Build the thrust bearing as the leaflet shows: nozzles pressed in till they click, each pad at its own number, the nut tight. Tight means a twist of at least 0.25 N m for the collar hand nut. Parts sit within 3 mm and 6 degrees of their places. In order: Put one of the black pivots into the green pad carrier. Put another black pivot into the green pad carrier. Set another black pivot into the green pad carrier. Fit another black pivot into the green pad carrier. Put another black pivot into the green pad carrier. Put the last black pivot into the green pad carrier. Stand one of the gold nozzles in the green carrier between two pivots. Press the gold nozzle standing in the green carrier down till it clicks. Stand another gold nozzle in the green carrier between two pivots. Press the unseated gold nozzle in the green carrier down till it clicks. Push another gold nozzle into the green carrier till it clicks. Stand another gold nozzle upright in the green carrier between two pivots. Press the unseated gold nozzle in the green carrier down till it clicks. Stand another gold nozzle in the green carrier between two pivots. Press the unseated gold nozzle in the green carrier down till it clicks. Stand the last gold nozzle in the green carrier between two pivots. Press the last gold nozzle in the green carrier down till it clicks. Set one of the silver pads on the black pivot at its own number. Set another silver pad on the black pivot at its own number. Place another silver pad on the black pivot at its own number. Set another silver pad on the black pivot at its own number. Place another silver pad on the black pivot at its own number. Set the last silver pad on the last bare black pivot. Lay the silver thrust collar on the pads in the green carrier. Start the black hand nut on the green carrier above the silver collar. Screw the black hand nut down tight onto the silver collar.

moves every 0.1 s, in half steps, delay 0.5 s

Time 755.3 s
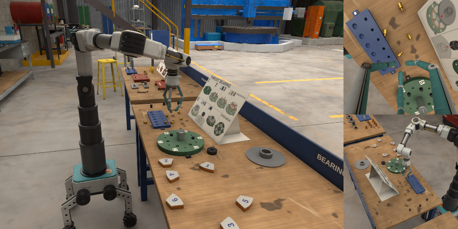C522 R499631597501600499576499435030t500479699i518511699m481511699e459530521

R414498659502456500500
R414504659502458500500
R415518654502462500500
R420534647502468502500e523526651
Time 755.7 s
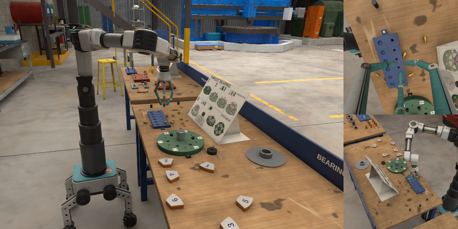C522 R487631621500600499591499458030t500479699i518511699m481511699e470530537

R433550620500474502500e512538628
R449554590502482500500e504540597
R468544554502488500500e500530559
Re499518525
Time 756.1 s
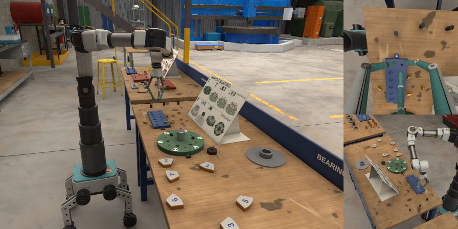C522 R474631646500600499598499481030t500479699i518511699m481511699e479530560

hold
R496502503
hold
hold
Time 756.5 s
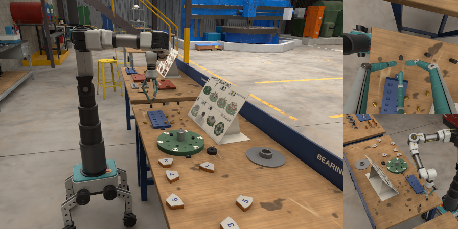C522 R464639665500600499600500494030t500479699i518511699m481511699e482535582

hold
hold
R498498500
hold
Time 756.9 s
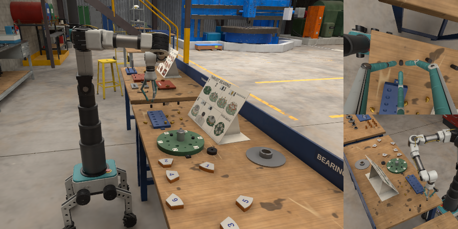C522 R463641667500600500600500496030t500479699i518511699m481511699e482537586

hold
R500516500
R502532500
R500544500
R500544502t500501500i498499500m502499500
R498532502t500503500i497498500m504498500
Ri497498500
Rt500503500i497498500m504498500
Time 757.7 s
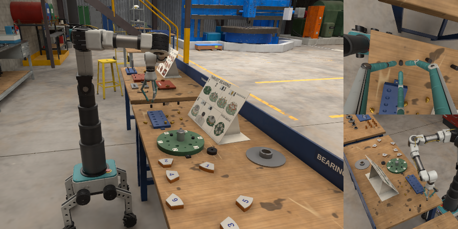C522 R463642667500600500600500496030t500479699i518511699m481511699e482537586

Rt500503500i497498500m504497500
Rt500503500i497498500m504497500
Rt500503500i497498500m504497500
Rt500503501i497498501m504498500
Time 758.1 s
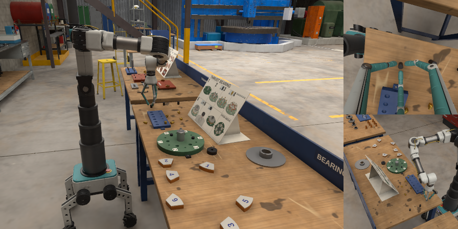C522 R464649667500600500600500496025t500481699i516510699m484509699e482541587

Rt500504501i497498501m505498500
Rt500498500i496497500m500500499
Rt500504498i494496497m506496497
R498494500t500511496i487492494m514491494
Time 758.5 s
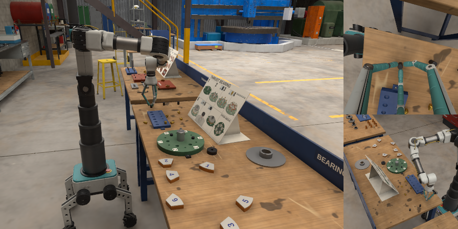C522 R464649667500600500600500496016t500485699i513508699m488506700e482542587

R500472490500504498500t500514495i487493494m515491494
R503446473500508498500
R513432436500516498500t500512496
R522432399500524500500i487492494m513490494
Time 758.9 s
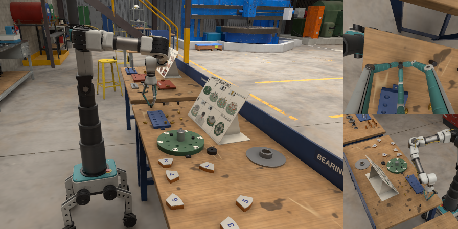C522 R464649667500600500600500496014t500485700i511506700m489506700e482542587

R532450367500534500500
R534468348500540502500e471472339
R536484339500544500500
R536494337498548500500
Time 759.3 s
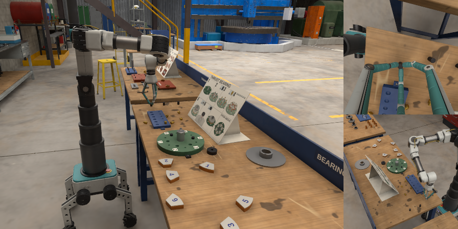C522 R464645665501600500600499494010t500487699i510506699m492506699e482540585

R536498337498552500500
R536498337498554500500i488491494m512489494
R538498337500556500500
R536498337500556500500
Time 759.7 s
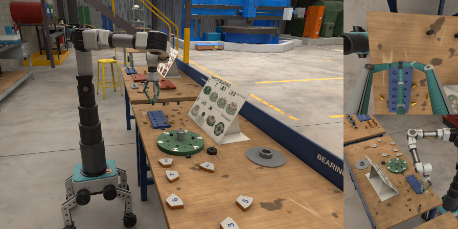C522 R469637644501600501597500476010t500487699i509506699m491506699e480534565

R538498337498558500500e395502364
R538498337498558500500e389502376
R538498337498558500500e388504390
R538498337500558500500e386506403
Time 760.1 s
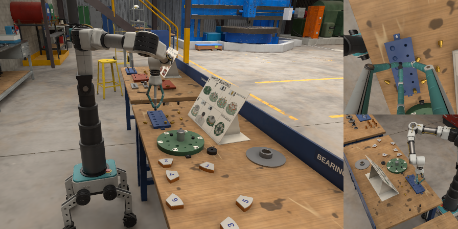C522 R476637619500600501587500451010t500486699i509506699m491505699e471532539

R536498335500556500500
R538498335498554500500
R536498335498550500500
R538498337498546500500
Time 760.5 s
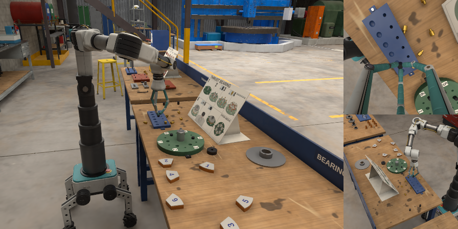C522 R482637593500600501568500426010t500486699i509506699m491505699e455533517

R536502339500542500500i489491495m512488495
R536508346500536498500
R530516365498530498500
R523520395498522498500
